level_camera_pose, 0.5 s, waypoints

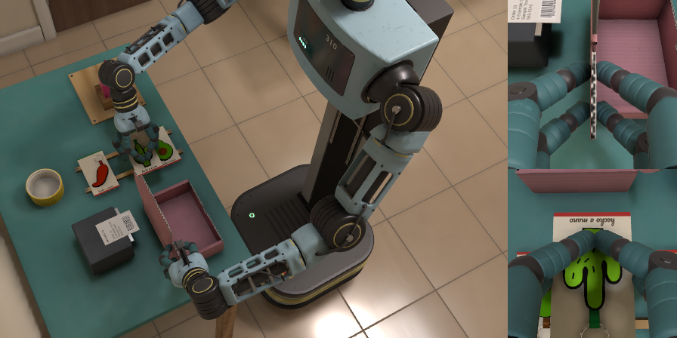R -187 1476 852, 25 85 -47, -88 0 -48, 0, tips 19 -5 131, 19 8 131, -19 41 131, -19 -41 131. L -86 1446 567, -37 64 68, 88 -1 48, 0, tips 19 8 131, 19 -8 131, -19 -8 131, -19 8 131. Base. Camera 1574, 6 87 48, 100 -7 0
R453869463525585453412500452000t500500500i500500500m500500500r500500500 L479861392463564568588499548000t500500500i500500500m500500500r500500500 B500500500

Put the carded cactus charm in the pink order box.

R474866439523588459412500452000t500502499i500497498m500495500r500505500 L478862392t500498499i500505498m500505498r500495499
